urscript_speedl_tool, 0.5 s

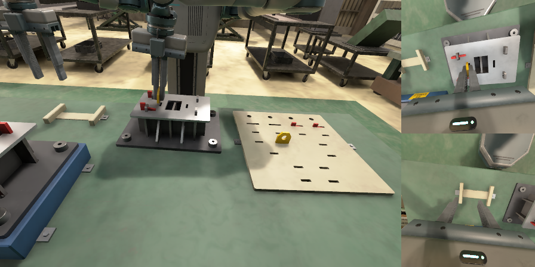R -433 225 561, 0 100 0, 100 0 -4, 60. L -107 252 520, -9 100 1, 100 9 -3, 6. Camera 358, 4 60 80, 100 -6 0

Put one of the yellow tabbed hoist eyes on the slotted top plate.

speedl(in_tool([0.000, 0.000, 0.000, 0.00, 0.00, 0.00]), a=5) # right
rq_move(136) # right
speedl(in_tool([-0.002, 0.003, 0.020, 0.00, 0.00, 0.00]), a=5) # left
rq_move(255) # left
